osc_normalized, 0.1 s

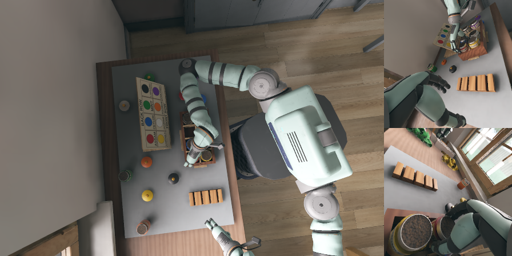R 460 -82 82, 0 0 -100, 84 54 0, 53, tips 12 6 104, 18 71 105, 3 71 105. L 474 200 164, 0 0 -100, -50 86 0, 59, tips 12 -3 104, 18 -75 105, 3 -75 105. Base. Camera 469 -70 1105, -5 -13 -99, -93 38 0

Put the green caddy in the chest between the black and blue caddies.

[0.000, 0.000, 0.000, 0.000, 0.000, 0.000, -0.50, 0.000, 0.000, 0.000, 0.000, 0.000, 0.000, 0.003, 0.006, 0.000, 0.000, 0.000, 0.000, 0.000, 0.000, 0.000, -0.49, 0.000, 0.000, 0.000, 0.000, 0.000, 0.000, 0.000, 0.000, 0.000, 0.000, 0.000, 0.000]
